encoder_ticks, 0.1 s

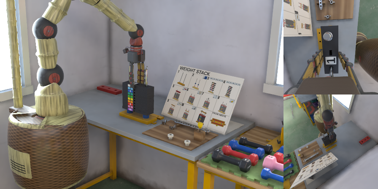R joints 23 -4 30 103 0 50 71, 470 -182 921, 1 -1 -100, -100 5 -1, 55. Torso joints 91. Base. Camera -1257 -1561 1562, 75 58 -30, 62 -79 1
2304,2008,2386,3217,2046,2620,2852,55,91,0,0,2048

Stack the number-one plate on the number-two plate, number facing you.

2303,2009,2386,3217,2046,2620,2853,68,91,0,0,2048
